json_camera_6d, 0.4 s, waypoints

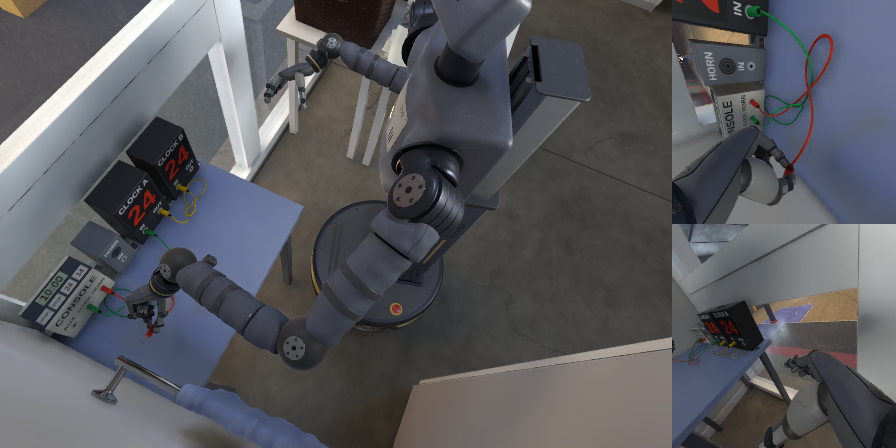R -157 -377 1216, -22 96 18, -98 -22 0, 96, tips 15 -12 123, 21 106 124, 4 106 125, -13 107 122, -28 104 102. L -431 240 921, -13 95 28, 85 26 -47, 2, tips 15 -35 123, 16 -60 124, 7 -44 66, -10 -42 58, -21 -40 53. Base. Camera 1052, 9 -41 -91
{"right": {"position": [-0.157, -0.377, 1.216], "rotation": [-0.044, 0.177, -0.983, -0.975, -0.221, 0.004], "gripper": 0.096, "thumb": [0.015, -0.012, 0.123], "index": [0.021, 0.106, 0.124], "middle": [0.004, 0.106, 0.125], "ring": [-0.013, 0.107, 0.122], "little": [-0.028, 0.104, 0.102]}, "left": {"position": [-0.431, 0.240, 0.921], "rotation": [0.515, -0.174, 0.839, 0.847, 0.255, -0.467], "gripper": 0.002, "thumb": [0.015, -0.035, 0.123], "index": [0.016, -0.060, 0.124], "middle": [0.007, -0.044, 0.066], "ring": [-0.010, -0.042, 0.058], "little": [-0.021, -0.040, 0.053]}, "base": [0.000, 0.000, 0.000]}

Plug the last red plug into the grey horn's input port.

{"right": {"position": [-0.156, -0.376, 1.216], "rotation": [-0.044, 0.177, -0.983, -0.975, -0.221, 0.003], "gripper": 0.096, "thumb": [0.015, -0.012, 0.123], "index": [0.021, 0.106, 0.124], "middle": [0.004, 0.106, 0.125], "ring": [-0.013, 0.107, 0.122], "little": [-0.028, 0.104, 0.102]}, "left": {"position": [-0.445, 0.194, 0.942], "rotation": [0.762, 0.130, 0.634, 0.570, 0.328, -0.753], "gripper": 0.000, "thumb": [0.015, -0.038, 0.123], "index": [0.016, -0.058, 0.124], "middle": [0.007, -0.045, 0.065], "ring": [-0.010, -0.043, 0.058], "little": [-0.021, -0.041, 0.053]}, "base": [0.000, 0.000, 0.000]}
